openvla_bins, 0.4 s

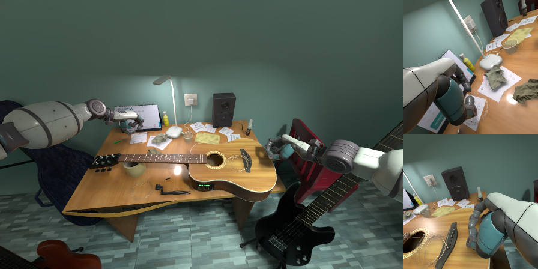R 297 86 675, -70 46 55, 17 -64 75, 0, tips 23 49 131, 31 64 134, 9 56 78. L -383 -20 862, 9 69 71, -56 63 -54, 3, tips 24 -41 133, 27 -76 135, 9 -54 92. Base. Head -6 40. Camera 635, 0 -76 -64

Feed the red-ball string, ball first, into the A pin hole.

128 128 128 128 128 128 0 130 137 124 130 119 123 128 127 133 85 136 157 124 125 131 7 128 128 128 128 128 128 128 128 128 128 128 128 128 128
